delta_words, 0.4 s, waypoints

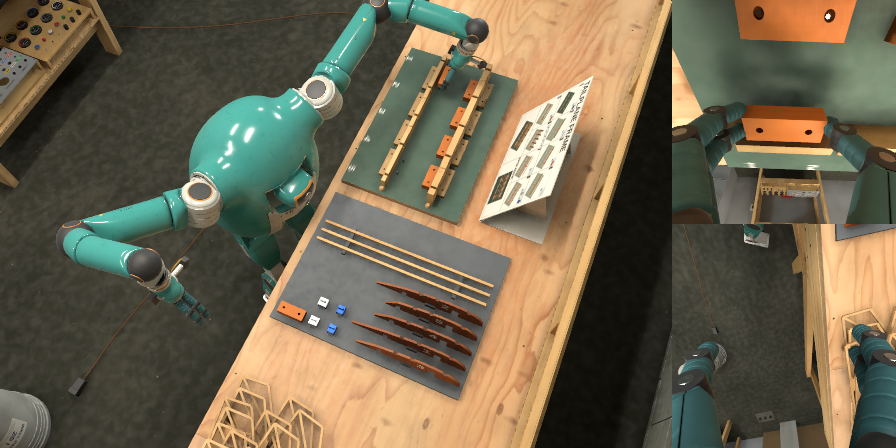R -470 1445 528, 5 100 -1, 84 -5 -55, 126, tips 0 -75 146, 12 74 147, -12 74 147. L 276 1617 1356, -23 97 11, -43 0 -90, 73, tips 0 46 146, 12 -44 147, -12 -44 147. Base. Camera 1681, -5 89 45, 100 6 0

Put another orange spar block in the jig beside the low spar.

R left 1 L left 6 down 2 away 2 tipaway 0 close 16t500483498i500514499m500515499 B500500500
